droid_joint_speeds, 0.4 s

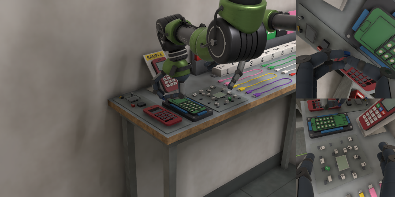R joints 3 -7 92 44 -111 -2, 414 -76 82, 31 65 -69, 95 -27 18, 126, tips 0 -75 146, 12 74 147, -12 74 147. L joints -16 2 86 9 -105 47, 466 139 39, 29 26 -92, -83 -41 -38, 3, tips 0 10 130, 12 -11 132, -12 -8 130. Torso joints 775. Base. Camera -349 811 534, 72 -54 -42, -61 -79 -3

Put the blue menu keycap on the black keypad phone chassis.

[0.00, 0.00, 0.00, 0.00, 0.00, 0.00, 0.00, 0.000, 0.000, 0.000, 0.000, 0.000, 0.000, 0.000, 0.000, 0.000, 0.19, 0.03, -0.07, 0.86, 0.25, 1.25, 1.00, 0.000, 0.000, 0.000, 0.000, 0.000, 0.000, 0.000, 0.000, 0.000, 0.000, 0.000, 0.000, 0.000]
